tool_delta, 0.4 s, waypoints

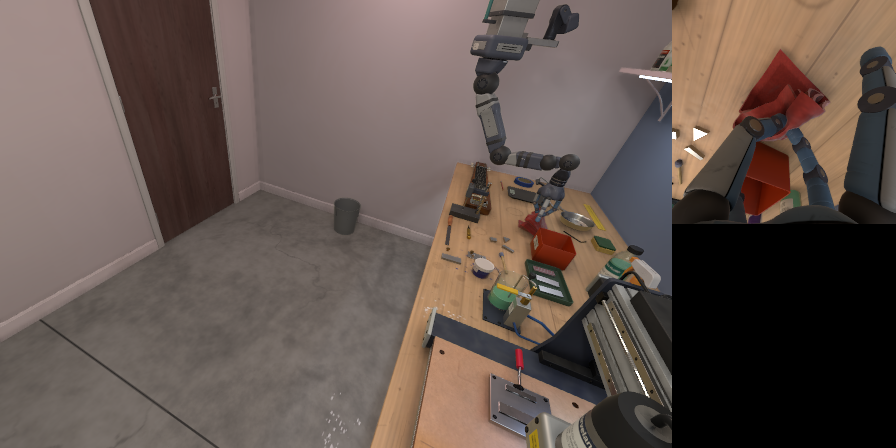R 1033 602 1137, 0 100 0, 79 0 -62, 4, tips 0 -6 148, 102 0 139, 0 14 148, -103 0 138. Base. Camera 1503, 5 56 83, 100 -10 0

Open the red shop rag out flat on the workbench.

R500496506500500500496t500505498i504500497m500493497r496500497 B500500500
